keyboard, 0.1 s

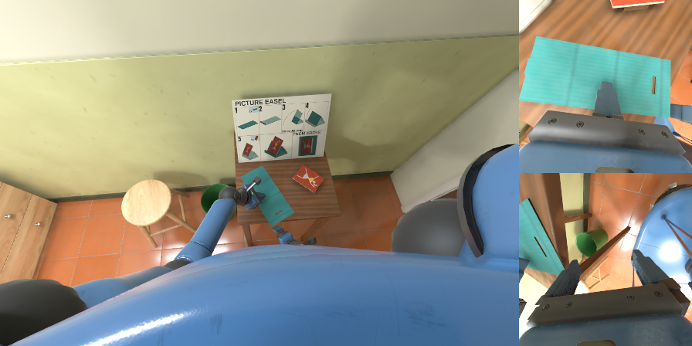R 92 972 168, -23 88 41, 43 47 -77, 94. L 10 921 343, 53 79 30, 49 1 -87, 0. Base. Camera 1701, 0 89 45, 100 0 0

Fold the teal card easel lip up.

-
